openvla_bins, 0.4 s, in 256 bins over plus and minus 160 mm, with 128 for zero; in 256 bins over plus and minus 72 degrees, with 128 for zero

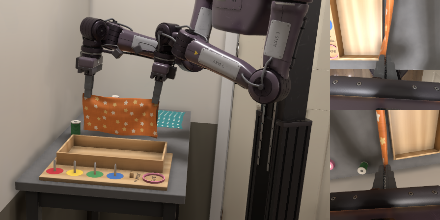R -248 -54 1475, -13 96 25, -15 24 -96, 2. L -29 -34 1444, -20 95 25, 15 -23 96, 2. Base. Camera 522, 6 -97 -26

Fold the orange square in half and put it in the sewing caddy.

128 128 128 128 128 128 1 128 128 128 128 128 128 0 136 127 138
